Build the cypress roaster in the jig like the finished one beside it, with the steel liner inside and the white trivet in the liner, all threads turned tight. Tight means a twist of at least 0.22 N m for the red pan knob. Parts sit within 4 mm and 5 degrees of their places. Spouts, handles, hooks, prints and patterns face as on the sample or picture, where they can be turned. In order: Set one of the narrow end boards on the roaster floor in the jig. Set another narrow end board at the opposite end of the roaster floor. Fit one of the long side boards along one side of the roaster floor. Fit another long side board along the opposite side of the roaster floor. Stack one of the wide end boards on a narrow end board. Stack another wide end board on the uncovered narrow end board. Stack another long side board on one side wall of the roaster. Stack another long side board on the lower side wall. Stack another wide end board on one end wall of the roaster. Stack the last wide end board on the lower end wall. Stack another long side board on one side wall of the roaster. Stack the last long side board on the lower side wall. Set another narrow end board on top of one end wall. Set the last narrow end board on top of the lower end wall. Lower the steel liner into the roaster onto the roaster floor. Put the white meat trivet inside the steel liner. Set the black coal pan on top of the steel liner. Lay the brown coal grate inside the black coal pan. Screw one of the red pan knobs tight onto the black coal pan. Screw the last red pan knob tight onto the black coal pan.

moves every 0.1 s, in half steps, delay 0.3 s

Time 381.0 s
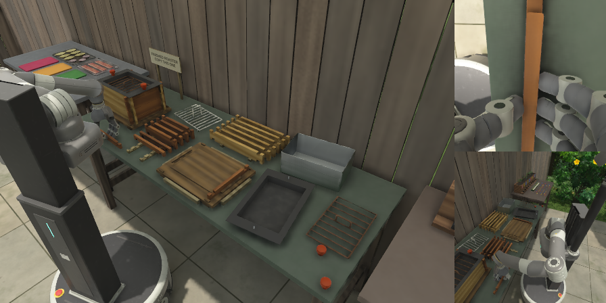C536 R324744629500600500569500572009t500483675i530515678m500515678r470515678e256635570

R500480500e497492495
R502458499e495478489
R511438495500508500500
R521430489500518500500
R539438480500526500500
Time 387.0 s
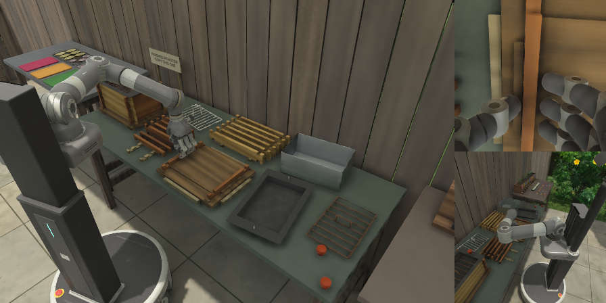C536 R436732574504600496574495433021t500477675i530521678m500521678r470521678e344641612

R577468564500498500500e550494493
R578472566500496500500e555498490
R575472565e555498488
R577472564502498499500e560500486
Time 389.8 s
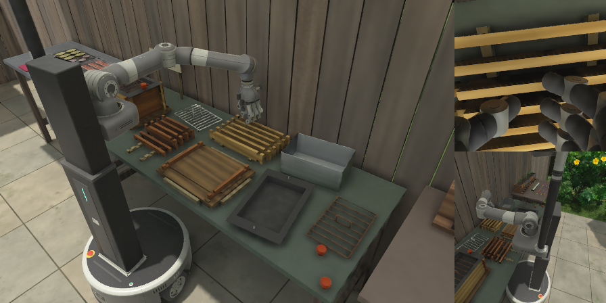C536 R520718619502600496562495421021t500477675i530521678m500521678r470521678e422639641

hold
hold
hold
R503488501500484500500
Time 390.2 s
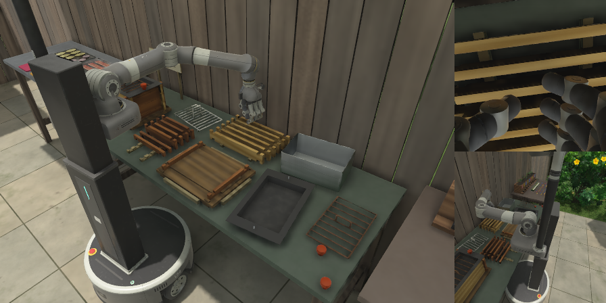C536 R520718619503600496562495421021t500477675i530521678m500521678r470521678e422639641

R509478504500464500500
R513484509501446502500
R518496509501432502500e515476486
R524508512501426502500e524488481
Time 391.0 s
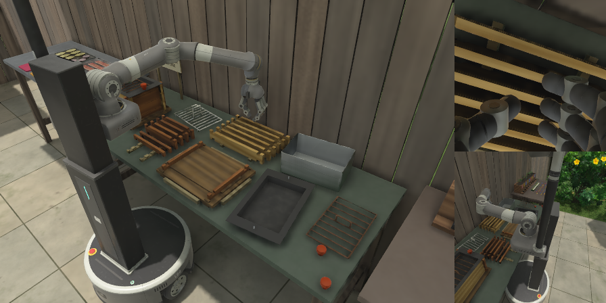C536 R525716622503600498596497471021t500477675i530521678m500521678r470521678e428633636

R528520515501422502500e533502468
R525520514501424502500e531506469
R519522511500430500500e526508476
R513530509500444500500e520516481
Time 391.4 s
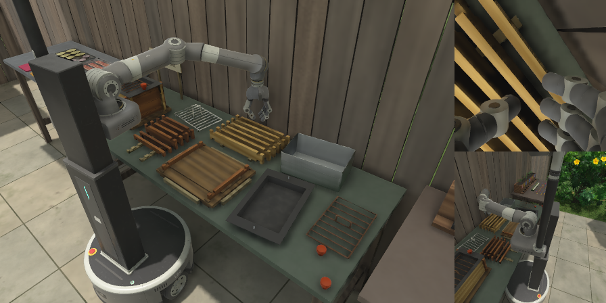C536 R532721626501600500593499537021t500477675i530521678m500521678r470521678e435632629

R510534506500462500500
R505524502500482500500
hold
hold
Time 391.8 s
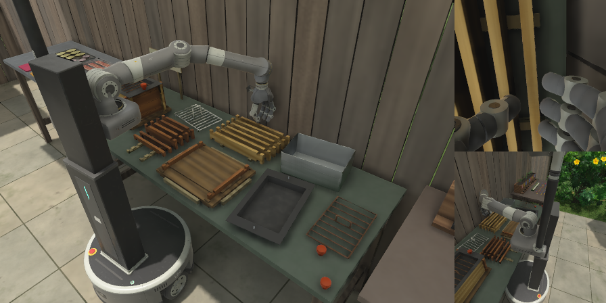C536 R535727628500600500571500571021t500477675i530521678m500521678r470521678e440636624

hold
hold
R501514502
R501528502
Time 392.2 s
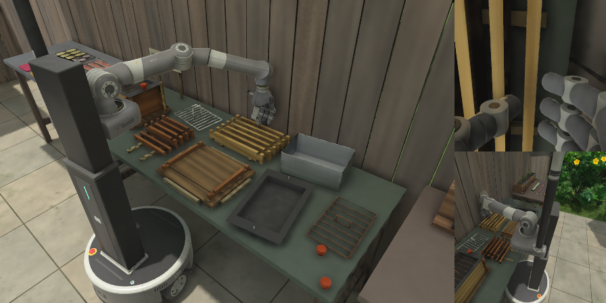C536 R536728628500600500567500574021t500477675i530521678m500521678r470521678e440636624

R502536499500498500500
R501530497
R499518498
Rt500499501
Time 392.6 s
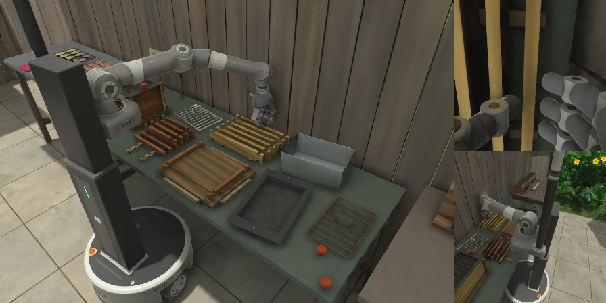C536 R536733629500600500567500574021t500477675i530521678m500521678r470521678e441639623

hold
hold
Rt500505500i500495500m500495500r500495500
Rt500506500
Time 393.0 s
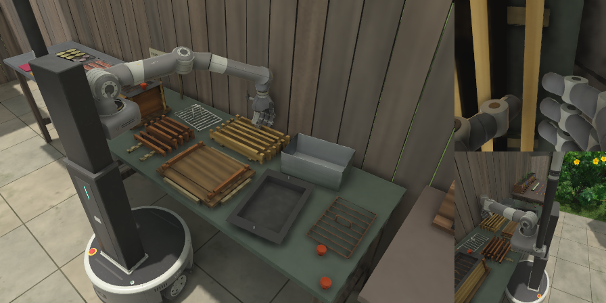C536 R536736628500600500567500574022t500476676i530521678m500521678r470521678e441640623

Rt500506500i500495500m500495500r500495500
Rt500506500i500495500m500495500r500495500
Rt500502500i500499500m500499500r500499500
Rt500511496i500495498m500495498r500495498
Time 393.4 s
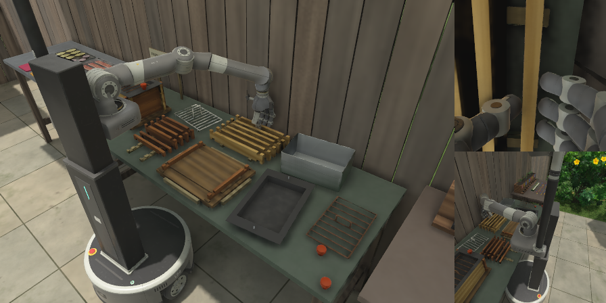C536 R536736628500600500567500574013t500481676i530517678m500517678r470517678e441640623

Rt500521490i500490496m500490496r500490496
Rt500529484i500485493m500485493r500485493
hold
Rt500527486i500484494m500484494r500484494
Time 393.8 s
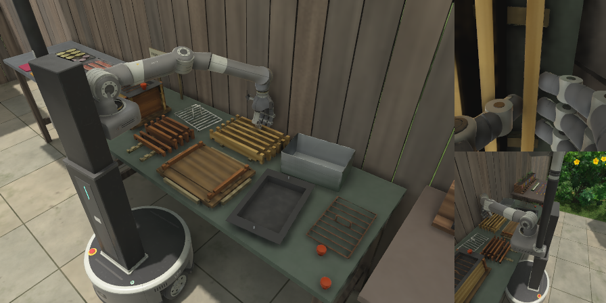C536 R536736628500600500567500574010t500482676i530516678m500516678r470516678e441640623

hold
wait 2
R500480500
R499458498
R495438494
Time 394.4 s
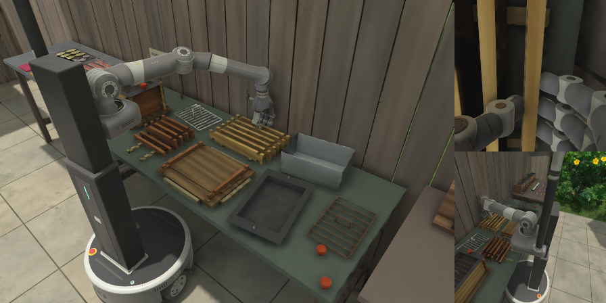C536 R536736628500600500567500574009t500483675i530516678m500516678r470516678e441640623

R487428487e482454518
R470428468500500500500e467440528
R452440448e458432532
R437462433500500500500e455438531
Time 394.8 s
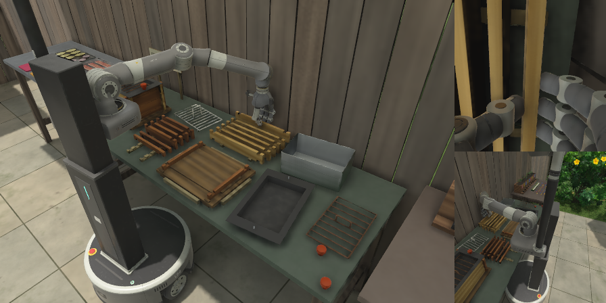C536 R535726627500600500567500574009t500484675i530516678m500516678r470516678e438632625

R431482425e459448525
R432496422500502500500e466454517
R432500422e472462512
R429502421501500502500e476462505
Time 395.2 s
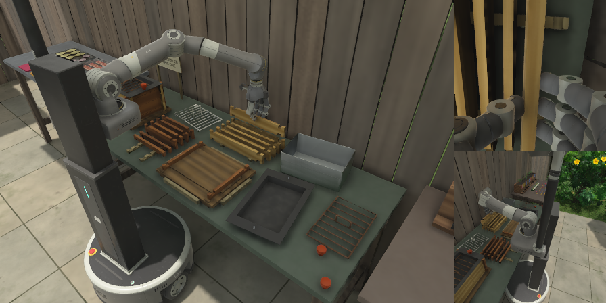C536 R524715615501600501567498574009t500484675i530516678m500516678r470516678e429618632

R429502421e480464501
R430502423e484466499
R432502422498500501500e488466495
R432502422e493468490
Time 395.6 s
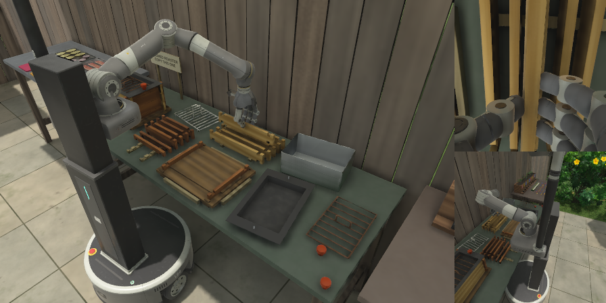C536 R507716596502600502567497574009t500484675i530516678m500516678r470516678e423609633

R430504423500500500500e495470487
R434508426e504476482
R439514432e510484484
R454522449e513496487
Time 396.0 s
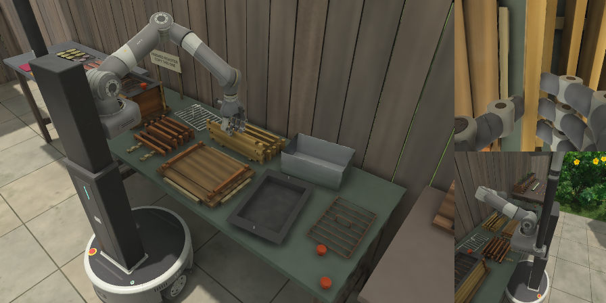C536 R492717579502600502567497574009t500484675i530516678m500516678r470516678e421602631

R471524470e512506492
R487514488
R498504496500500500500
hold
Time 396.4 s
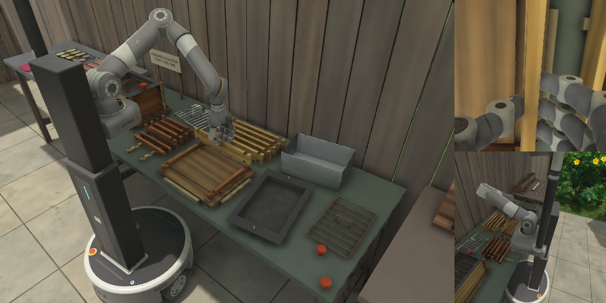C536 R482721568502600503567496574009t500484675i530516678m500516678r470516678e423600628

hold
hold
R500502500503500496500
R499508498506500495500
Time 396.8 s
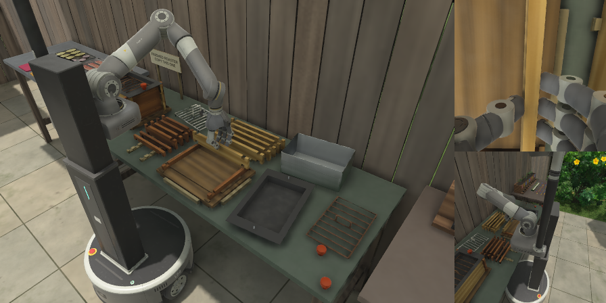C536 R481722567502600503567496574009t500484675i530516678m500516678r470516678e424600628

R498510496504500496500
R499508498
R500508500
R500508500t500526487i500483493m500484493r500484493
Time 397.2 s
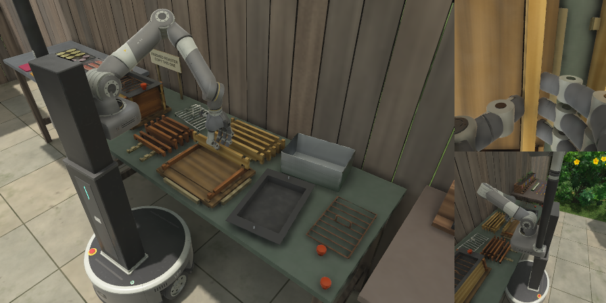C536 R481723567505600505567493574009t500484675i530516678m500516678r470516678e425600627

R500510500
R500510500
R498508501
R498508501
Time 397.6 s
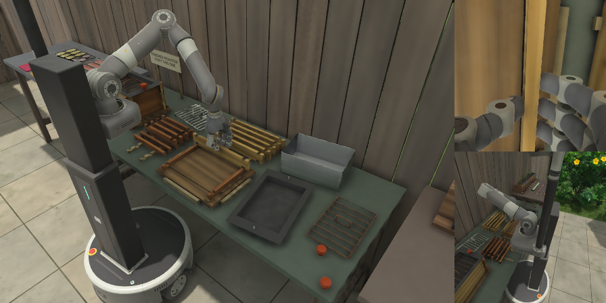C536 R481726567505600505567492574009t500483675i530516678m500516678r470516678e426601627

R499510498
R500510500
R500508500
R500508500
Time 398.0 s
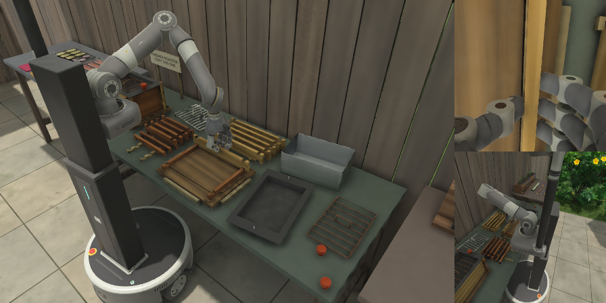C536 R481728567505600505567493574009t500483675i530516678m500516678r470516678e427603627

R500508500
R500508500
R500506500
hold
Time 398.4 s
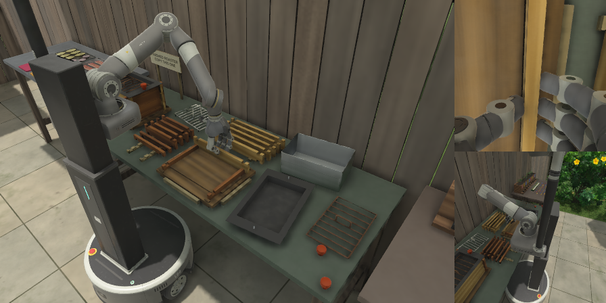C536 R481730567505600505567492574009t500483675i530516678m500516678r470516678e428604627

hold
R500498500
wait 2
R500500500
Rt500518492i500488495m500488495r500488495
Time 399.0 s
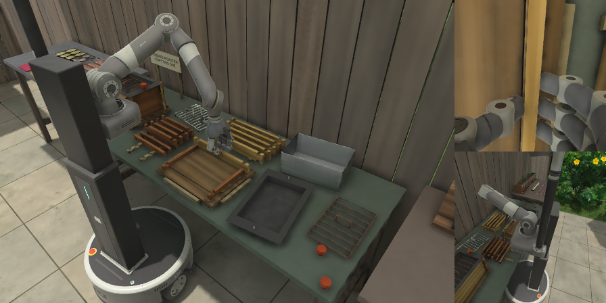C536 R481731567505600505567492574009t500483675i530516678m500516678r470516678e428604627

Rt500505498i500496499m500496499r500496499
Rt500499500i500501500m500501500r500501500
Rt500498500i500503500m500502500r500502500
Rt500498500i500504500m500504500r500504500
Rt500497500i500504500m500504500r500504500
Rt500497500
hold
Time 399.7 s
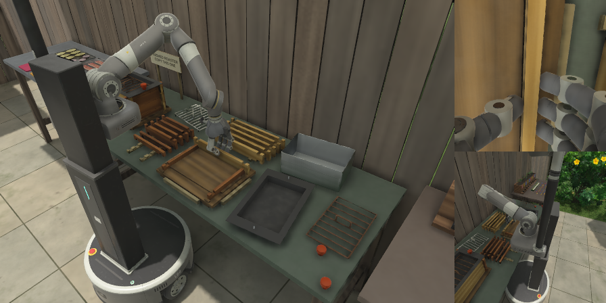C536 R481731567505600505567492574014t500481676i530518678m500518678r470518678e428604627

Rt500498500
hold
hold
hold
R499484498
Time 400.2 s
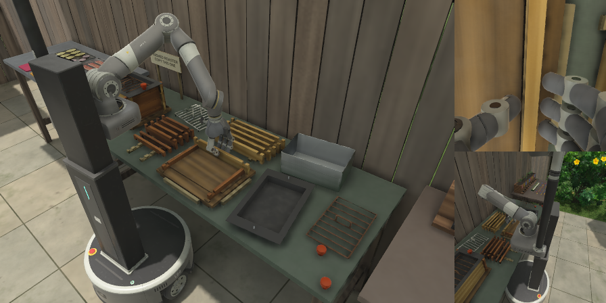C536 R481731567505600505567492574021t500477676i530521678m500521678r470521678e428604627

R499466498
R507456510
R519458524
R539472547499500503500e482504518
R559486564497500504500e488526526
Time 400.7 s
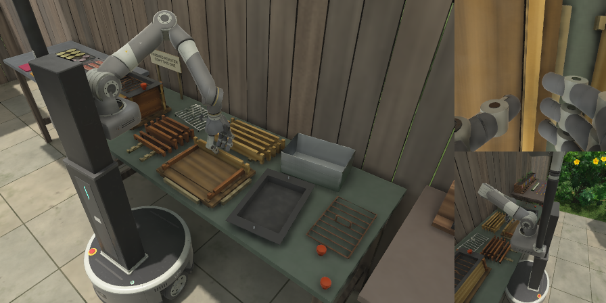C536 R482725568506600505567492574021t500477676i530521678m500521678r470521678e426600626

R567498576e495534525
R568504578498500501500e499538521
R567506576498500501500e505538513
R567504576498500501500e509538509
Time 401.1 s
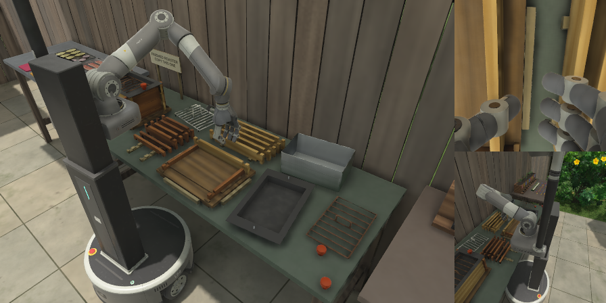C536 R493721581504600504567495574021t500477676i530521678m500521678r470521678e423603631

R566504574498500501500e514540506
R566506574e519542502
R567506576500500500500e522540495
R566506574498500501500e527544491
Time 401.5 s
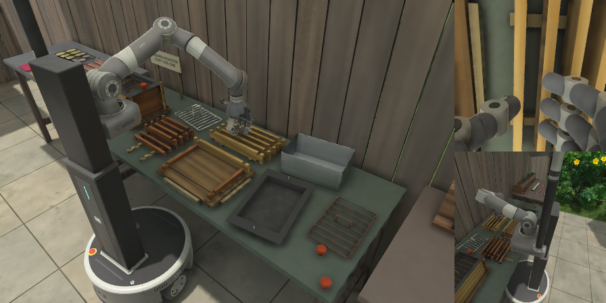C536 R508722597502600502567497574021t500477676i530521678m500521678r470521678e425612633

R565510571e529548487
R559518564500500500500e532554484
R544524547
R525526528500500500500
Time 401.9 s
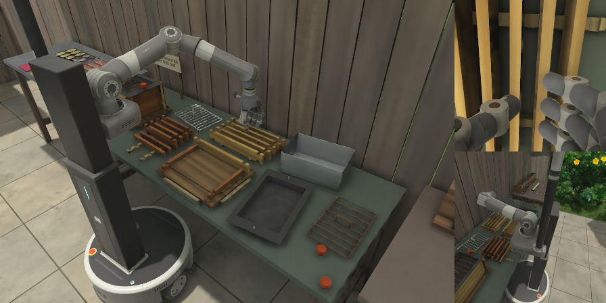C536 R523723614500600500567500574021t500477676i530521678m500521678r470521678e431623632

R510516511
hold
R500500500
R500500500
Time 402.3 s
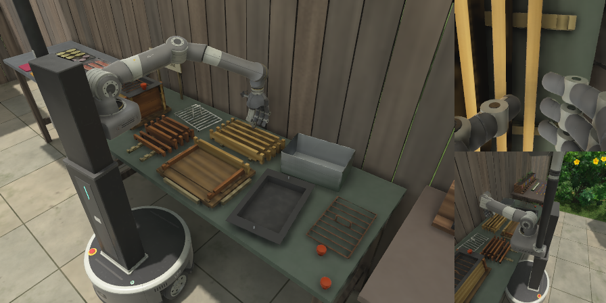C536 R529728621499600499567501574021t500477676i530522678m500521678r470521678e435631629

R500502500
R501514497
R501528497
R500536500
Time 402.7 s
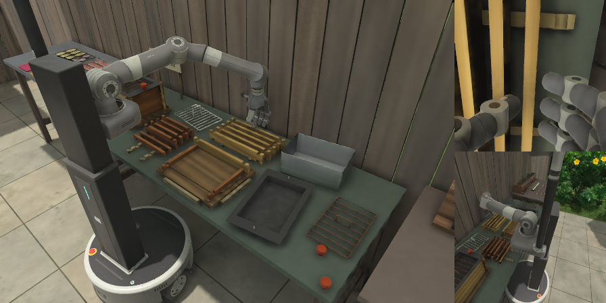C536 R529728621500600500567500574021t500477676i530522678m500521678r470521678e435631629

R501532502
R499518498
hold
hold
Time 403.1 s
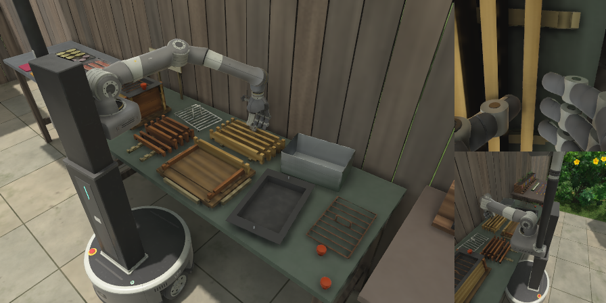C536 R529735621500600500567500574021t500477676i530522678m500521678r470521678e436634628

hold
Rt500504500i500495500m500495500r500495500
R500500500t500505500i500494500m500494500r500494500
Rt500505500i500494500m500494500r500494500
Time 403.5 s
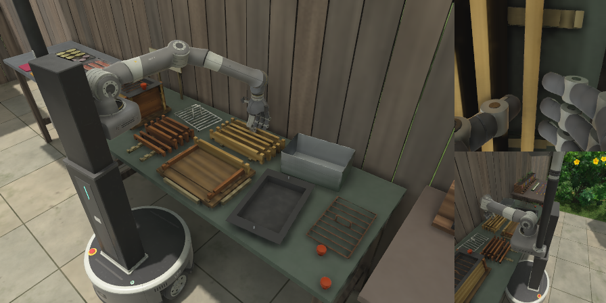C536 R529736621500600500567500574021t500477676i530522678m500521678r470521678e436635628

Rt500505500i500494500m500494500r500494500
Rt500500499i500497500m500499500r500499500
Rt500511495i500494497m500494497r500494497
Rt500521490i500489495m500489495r500489495
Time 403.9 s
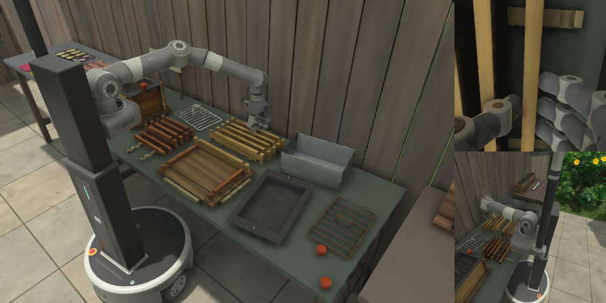C536 R529736621500600500567500574012t500480676i530516679m500516679r470516679e436634628

Rt500529485i500485493m500485493r500485493
Rt500528486i500486494
Rt500527487
hold
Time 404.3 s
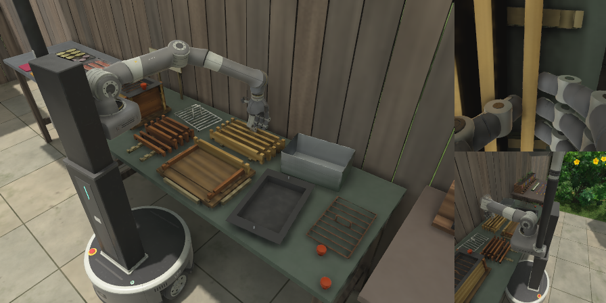C536 R529736621500600500567500574010t500482675i530514678m500515678r470515678e436635628

hold
hold
hold
R499496498
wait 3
R500480500
R497458499
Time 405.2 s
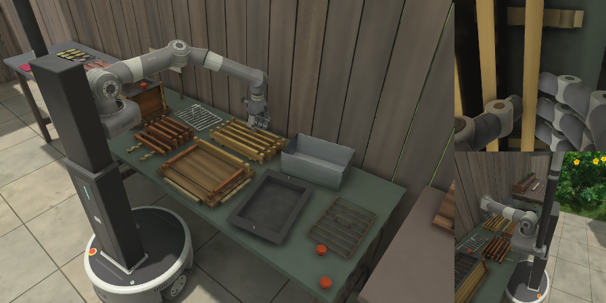C536 R529736621500600500567500574009t500482675i530515678m500515678r470515678e436634628

R496436496e486464507
R491424491e482456509
R476420474e476438510
R460422455500500500500e469432513
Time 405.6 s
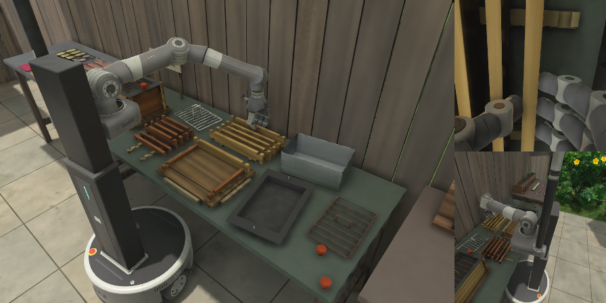C536 R529728620500600500567500574009t500482675i530515678m500515678r470515678e435629629

R446438442
R438458430
R433478424e469446505
R429490421501500502500e472456503
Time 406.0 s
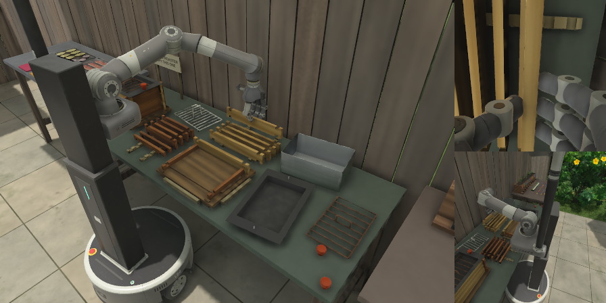C536 R519711610501600501567499574009t500482675i530515678m500515678r470515678e428615632

R429496421e478462500
R429500421e482464496
R429502421498500501500e487464491
R429502421e490466489
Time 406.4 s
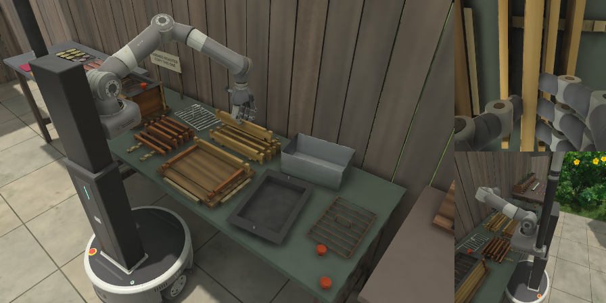C536 R506709595501600502567498574009t500482675i530515678m500515678r470515678e421604632

R429502421500500500500e495468485
R432502422e499470480
R431502421e503472479
R429502421e505472475
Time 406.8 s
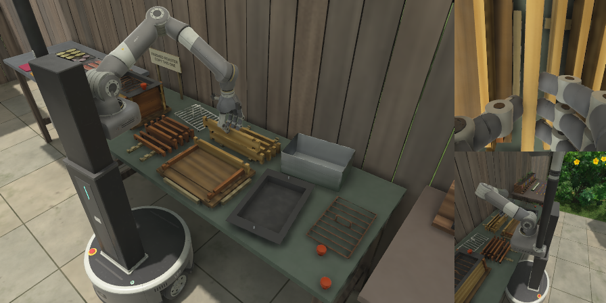C536 R488710575502600502567497574009t500482675i530515678m500515678r470515678e419596630

R430502423e510472470
R430500423e514474466
R431502421500500500500e519476461
R432504422e522478455
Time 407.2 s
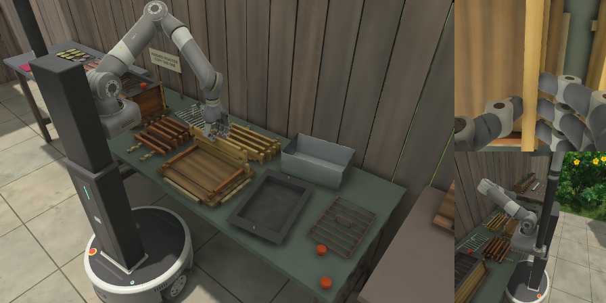C536 R473710558502600502567497574009t500482675i530515678m500515678r470515678e420589624

R430508423e528482453
R431512425e532486448
R435522428e540498442
R443532437500500500500e545508444
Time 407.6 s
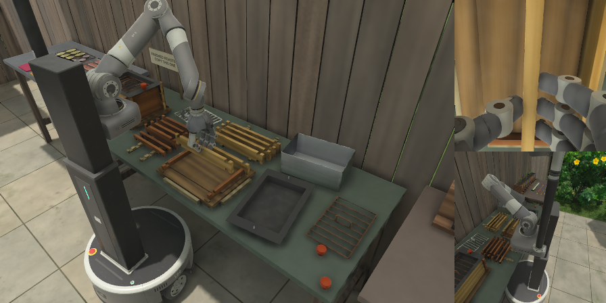C536 R460712543502600503567496574009t500482675i530515678m500515678r470515678e425584614

R462538456
R479536477
R491522491
hold
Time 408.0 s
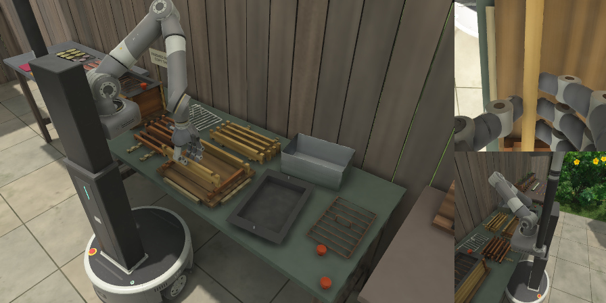C536 R448718530503600503567496574009t500482675i530515678m500515678r470515678e435585602

hold
hold
hold
Rt500526487i500485493
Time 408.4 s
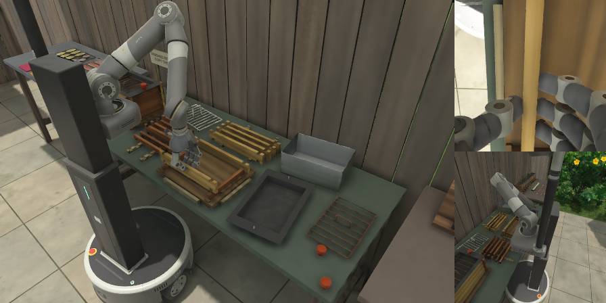C536 R446721528502600502567497574009t500482675i530515678m500515678r470515678e437587600

hold
R501500502
hold
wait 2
R500502500
